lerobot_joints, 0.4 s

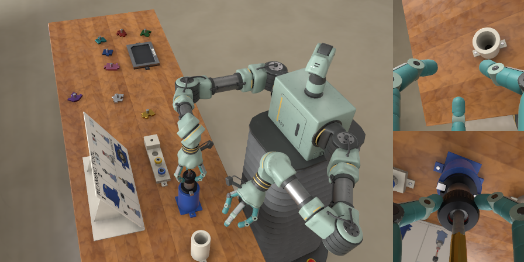R joints 91 13 -79 86 -136 128 137, 515 -16 178, 0 -1 -100, 33 94 -1, 43, tips 0 -29 146, 25 15 146, -25 15 146. L joints 92 55 -71 133 -154 121 -60, 493 255 249, 60 5 -80, 1 -100 -6, 58, tips 0 37 147, 32 -19 147, -32 -18 147. Torso joints 363. Base. Camera 1001 939 1510, -33 -62 -71, -90 44 3
{"right_j1.pos": 91.1, "right_j2.pos": 12.7, "right_j3.pos": -78.5, "right_j4.pos": 86.1, "right_j5.pos": -135.5, "right_j6.pos": 127.7, "right_j7.pos": 137.2, "right_grip.pos": 30, "right_thumb_x.pos": 0.0, "right_thumb_y.pos": -29.3, "right_thumb_z.pos": 145.5, "right_index_x.pos": 25.3, "right_index_y.pos": 14.9, "right_index_z.pos": 145.7, "right_middle_x.pos": -25.5, "right_middle_y.pos": 14.7, "right_middle_z.pos": 145.9, "left_j1.pos": 92.4, "left_j2.pos": 55.2, "left_j3.pos": -71.3, "left_j4.pos": 133.2, "left_j5.pos": -153.5, "left_j6.pos": 121.4, "left_j7.pos": -59.5, "left_grip.pos": 41, "left_thumb_x.pos": 0.0, "left_thumb_y.pos": 37.0, "left_thumb_z.pos": 146.7, "left_index_x.pos": 32.0, "left_index_y.pos": -18.6, "left_index_z.pos": 146.8, "left_middle_x.pos": -32.0, "left_middle_y.pos": -18.3, "left_middle_z.pos": 146.6, "t1.pos": 362.7, "forward.pos": 0.0, "left.pos": 0.0, "turn_left.pos": 0.0}

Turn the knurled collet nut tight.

{"right_j1.pos": 89.9, "right_j2.pos": 12.4, "right_j3.pos": -76.5, "right_j4.pos": 86.0, "right_j5.pos": -138.6, "right_j6.pos": 130.6, "right_j7.pos": 152.3, "right_grip.pos": 15, "right_thumb_x.pos": 0.0, "right_thumb_y.pos": -25.8, "right_thumb_z.pos": 144.5, "right_index_x.pos": 20.8, "right_index_y.pos": 12.0, "right_index_z.pos": 144.2, "right_middle_x.pos": -20.6, "right_middle_y.pos": 12.2, "right_middle_z.pos": 144.4, "left_j1.pos": 92.4, "left_j2.pos": 55.2, "left_j3.pos": -71.3, "left_j4.pos": 133.3, "left_j5.pos": -153.5, "left_j6.pos": 121.4, "left_j7.pos": -59.5, "left_grip.pos": 41, "left_thumb_x.pos": 0.0, "left_thumb_y.pos": 36.6, "left_thumb_z.pos": 146.9, "left_index_x.pos": 32.6, "left_index_y.pos": -18.4, "left_index_z.pos": 146.7, "left_middle_x.pos": -31.8, "left_middle_y.pos": -18.9, "left_middle_z.pos": 146.4, "t1.pos": 362.7, "forward.pos": 0.0, "left.pos": -0.1, "turn_left.pos": 0.0}
